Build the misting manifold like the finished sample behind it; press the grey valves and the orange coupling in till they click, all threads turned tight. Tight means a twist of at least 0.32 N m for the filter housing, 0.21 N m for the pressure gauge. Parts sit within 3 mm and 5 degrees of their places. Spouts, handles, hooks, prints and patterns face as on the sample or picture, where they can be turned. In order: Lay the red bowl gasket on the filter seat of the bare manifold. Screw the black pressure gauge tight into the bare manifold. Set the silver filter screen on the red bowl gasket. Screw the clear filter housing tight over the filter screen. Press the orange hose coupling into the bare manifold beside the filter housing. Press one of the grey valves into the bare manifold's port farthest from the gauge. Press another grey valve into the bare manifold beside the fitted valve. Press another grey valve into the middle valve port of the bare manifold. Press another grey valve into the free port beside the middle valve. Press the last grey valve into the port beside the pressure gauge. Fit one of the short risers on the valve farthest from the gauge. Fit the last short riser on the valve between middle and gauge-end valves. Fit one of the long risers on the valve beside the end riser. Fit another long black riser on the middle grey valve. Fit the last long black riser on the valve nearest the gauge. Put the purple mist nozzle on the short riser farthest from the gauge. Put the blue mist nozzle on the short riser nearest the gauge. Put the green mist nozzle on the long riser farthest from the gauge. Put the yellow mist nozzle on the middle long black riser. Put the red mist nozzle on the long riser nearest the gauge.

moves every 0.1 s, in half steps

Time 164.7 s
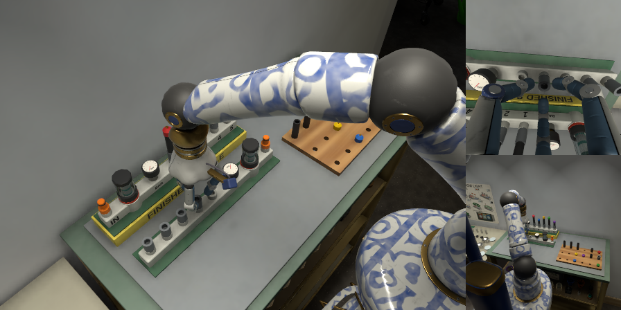C550 R477667361500600500408500461032t500476646i521512646m479512646e546570331

R525420521e536466501
R550434541500502500500
R569458557
R580484567
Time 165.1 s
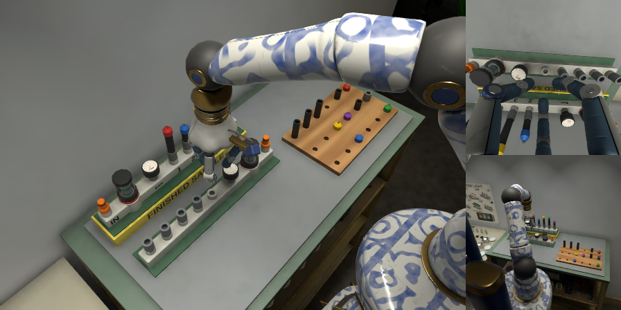C550 R487653369499600500407499462033t500476646i521512646m479512646e555562333

R585502570499502497500
R585508570
R585508570501502498500
R582508570
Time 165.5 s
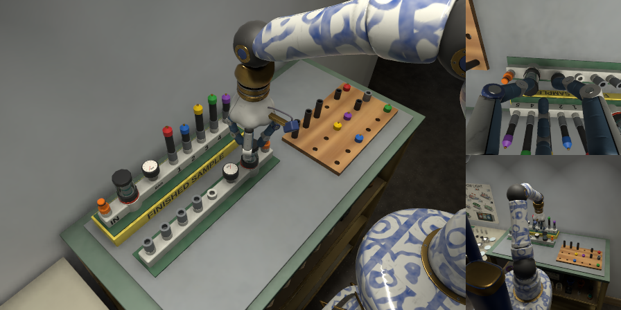C550 R508654386500600500407500463033t500476646i521512646m479512646e564557338

R584510571500502500500e526490519
R585510570
R584508567501502498500
R583508569
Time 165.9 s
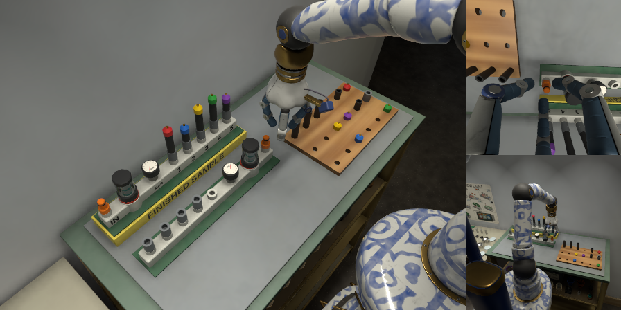C550 R524656399499600500407499464033t500476646i521512646m479512646e569555344

R582508570501502498500
R583510569
R585510570501502498500
R585508570
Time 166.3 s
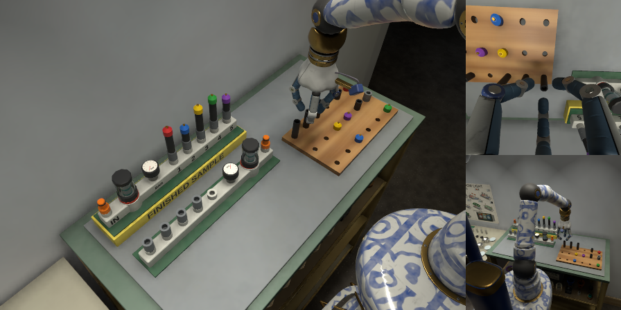C550 R544658416500600500406500466033t500476646i521512646m479512646e573555351

R585508570500502500500e507510536
R585510570500504500500
R584508571
R585508570503502499500
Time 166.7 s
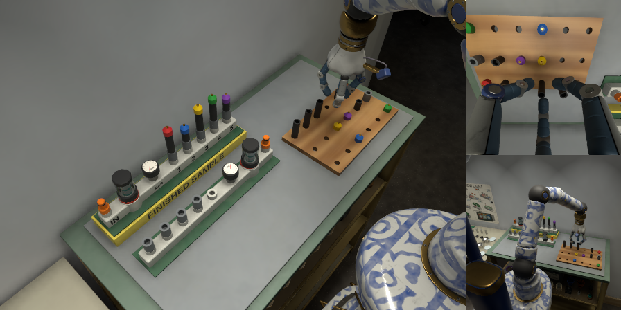C550 R560660430500600499406499467033t500476646i521512646m479512646e575558360

R585510570
R583510569
R583514569501502498500
R581526565
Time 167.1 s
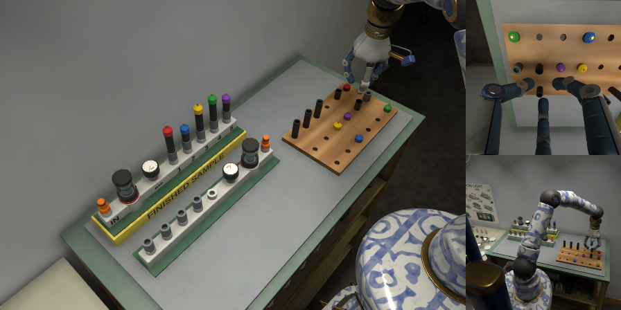C550 R581663447500600499405500468033t500476646i521512646m479512646e580564372

R573542558e514542558
R548556540502502501500
R526564523
R510554508
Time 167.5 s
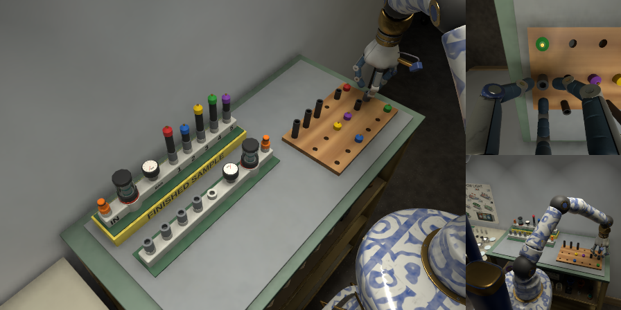C550 R590674454499600499405499469033t500476646i521512646m479512646e583572384

R502538501
R500518500
R500506500
hold
